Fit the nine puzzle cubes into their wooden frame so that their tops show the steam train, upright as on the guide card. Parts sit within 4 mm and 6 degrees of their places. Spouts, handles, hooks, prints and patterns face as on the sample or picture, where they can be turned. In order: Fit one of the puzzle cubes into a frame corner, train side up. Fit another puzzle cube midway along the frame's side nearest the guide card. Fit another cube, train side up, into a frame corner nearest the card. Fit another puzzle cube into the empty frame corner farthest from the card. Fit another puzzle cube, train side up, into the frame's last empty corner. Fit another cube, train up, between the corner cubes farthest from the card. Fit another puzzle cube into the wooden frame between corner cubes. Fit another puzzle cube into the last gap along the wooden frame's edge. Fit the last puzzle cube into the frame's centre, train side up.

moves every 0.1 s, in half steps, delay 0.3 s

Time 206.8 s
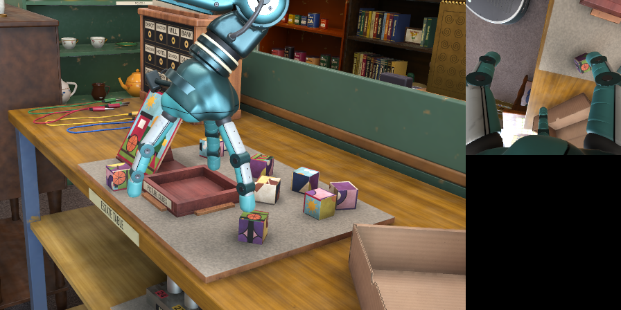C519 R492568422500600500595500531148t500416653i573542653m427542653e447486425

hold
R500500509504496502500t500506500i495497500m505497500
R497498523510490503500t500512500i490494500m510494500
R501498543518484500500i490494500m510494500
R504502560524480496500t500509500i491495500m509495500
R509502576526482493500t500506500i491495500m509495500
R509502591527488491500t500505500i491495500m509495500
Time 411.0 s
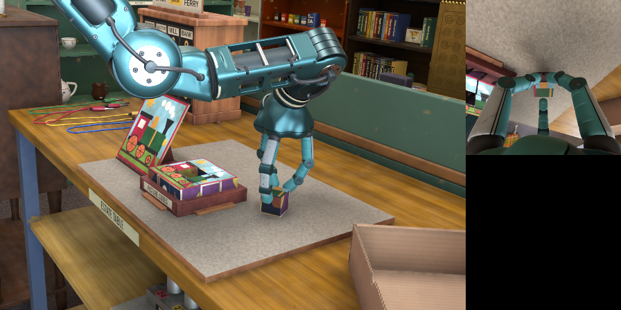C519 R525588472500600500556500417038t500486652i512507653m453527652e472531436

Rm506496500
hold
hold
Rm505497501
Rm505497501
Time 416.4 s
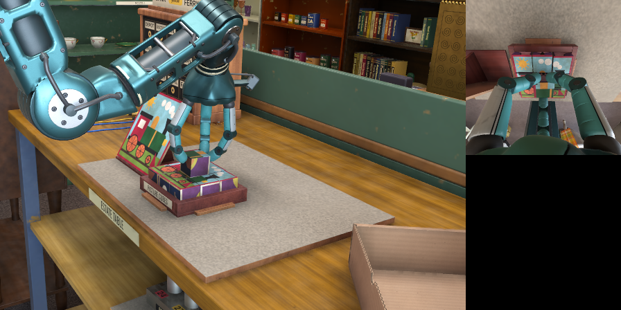C519 R491578485498600500508500400032t500486652i512507653m461522653e443546433

R497518500
R497516500
R500512500
R500510500
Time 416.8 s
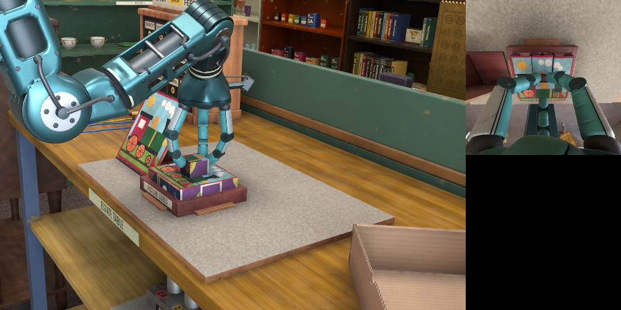C519 R491580485501600499508499400031t500486652i512507653m461522653e441546432

hold
hold
Rt500500501i500500499
hold
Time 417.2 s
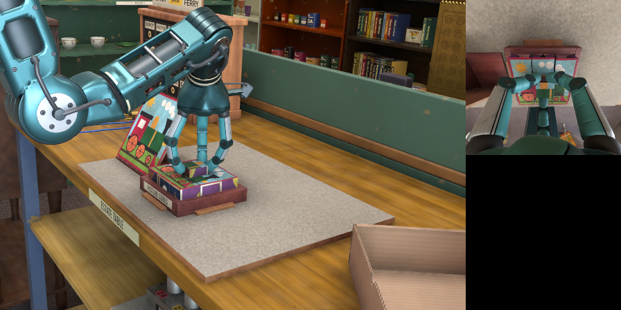C519 R491583485501600499508499400031t500486652i512507653m461522653e440546432

Rm493504500
hold
Rt500501499i499499500m493504501
Rt500500498m494503500
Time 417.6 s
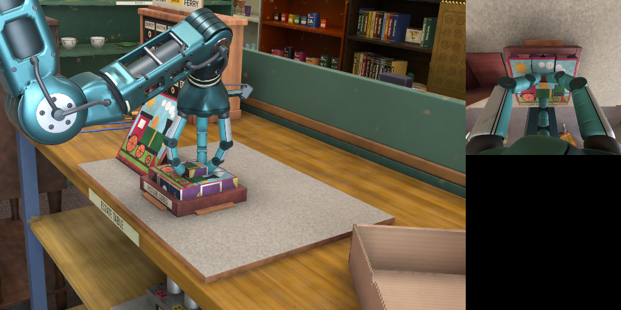C519 R491583485501600499508499400032t500486653i512507652m462522653e440547432

Rm498501500
Rt500499500i500500501
Ri501500500m501500500
Rt500500501m502499500
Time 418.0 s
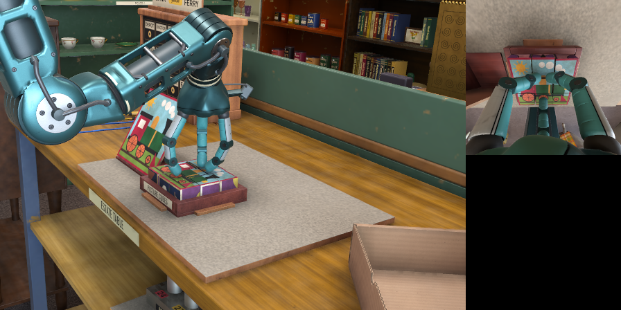C519 R491583485501600499508499400036t500487652i512507652m455526653e440546432

Rm503498500
Rm504498499
Rm504498499
Rm501499500
Rm498501500
R500498500t500488500i510506500m515491501
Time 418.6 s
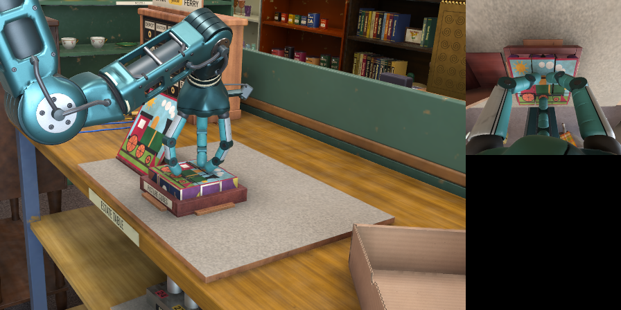C519 R491583485501600499508499400035t500486652i512507652m457525653e440547432

R500488500t500483500i515509500m516491500
R501474498501500498500t500479500i519511500m510494500
R497458497503500497500t500480500i518511500m497502499
R491444492504500495500t500481500i517510500m488507499
R480432483508500491500t500482500i517510500m485509500
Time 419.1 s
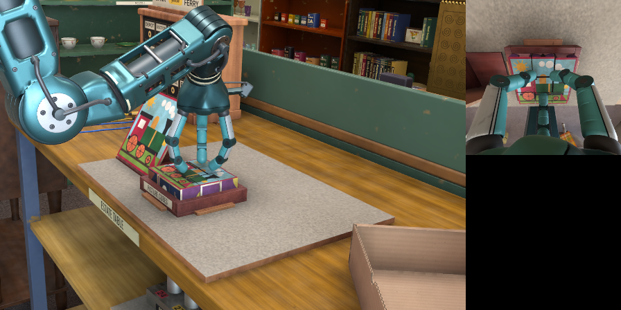C519 R491582485501600499508499400041t500474653i522512652m469518653e440546432

R469424474512500486500t500482500i517510500m484509500
R463422472513500485500t500482500i517510500m483510500
R465428473512500486500
R474442478508500491500
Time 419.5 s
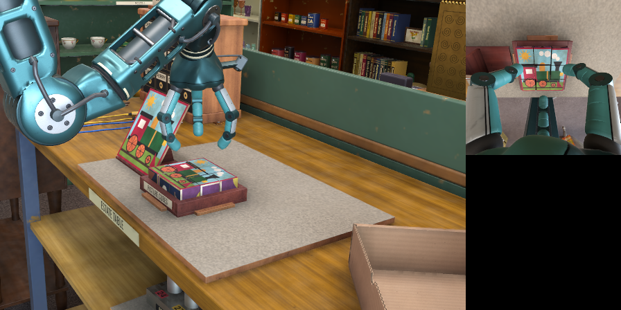C519 R488569482507600504508503400081t500450653i542524652m458524653e440547431

R482460485504500495500
R491480492
R497494497500500500500
hold
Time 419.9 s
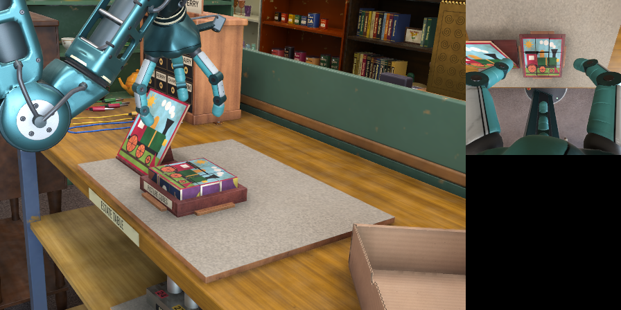C519 R482555477516598511509510401112t500436653i556532652m444532653e436548428

hold
hold
hold
hold
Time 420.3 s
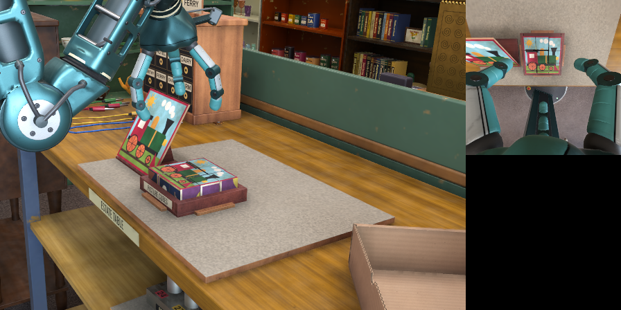C519 R481553477517598512509510401113t500435653i556532652m444533653e436548428

hold
hold
hold
hold
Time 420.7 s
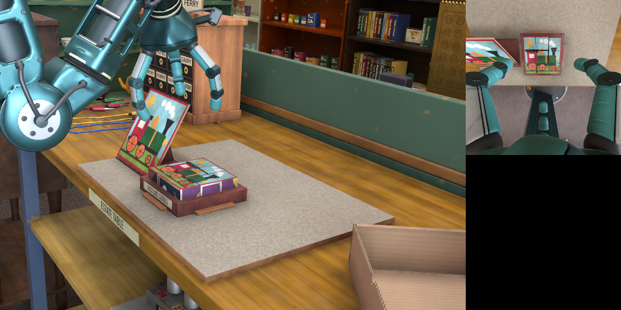C519 R481553477516598512509510401113t500435653i556532652m444533653e436548428

hold
hold
hold
hold
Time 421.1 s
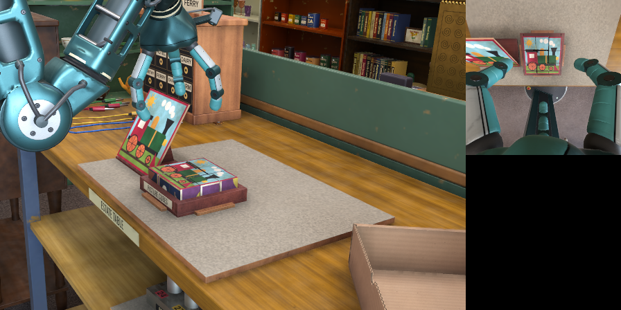C519 R481553477516598512509510401113t500435653i556532652m444533653e436548428

done
